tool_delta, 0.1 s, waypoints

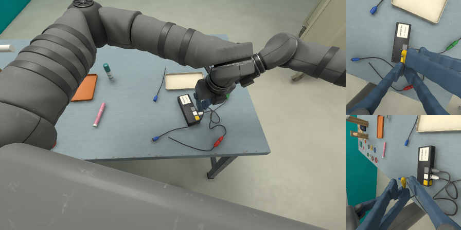R 119 447 377, -77 63 -7, 57 73 37, 28. L 106 472 334, -8 97 24, 96 1 29, 3. Camera 612, 0 85 53, 100 0 0

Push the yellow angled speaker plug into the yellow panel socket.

R500500500501500500501 L500500500500500500498
